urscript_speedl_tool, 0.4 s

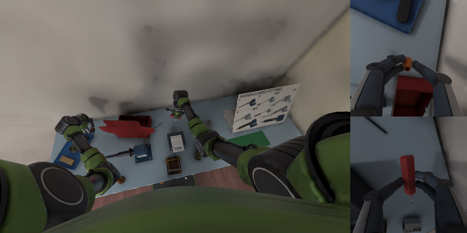R 12 879 464, -4 98 21, 19 -20 96, 19, tips 0 -17 143, 12 19 146, -12 19 146. L -567 824 346, -6 100 4, -7 -4 100, 12, tips 0 15 144, 12 -15 146, -12 -15 146. Base. Camera 961, 0 88 47, 100 0 0

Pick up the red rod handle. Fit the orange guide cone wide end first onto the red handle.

speedl(in_tool([0.032, -0.013, -0.036, 0.36, -0.04, 0.62]), a=5) # right
rq_move(247) # right
set_thumb([0.000, -0.002, 0.004]) # right
set_index([0.000, -0.003, -0.001]) # right
set_middle([0.000, -0.003, -0.001]) # right
speedl(in_tool([-0.052, 0.115, -0.131, -0.08, 0.16, 0.26]), a=5) # left
rq_move(255) # left
set_thumb([0.000, 0.005, 0.003]) # left
set_index([0.000, -0.005, 0.003]) # left
set_middle([0.000, -0.005, 0.003]) # left
set_base([0.000, 0.000, 0.000])
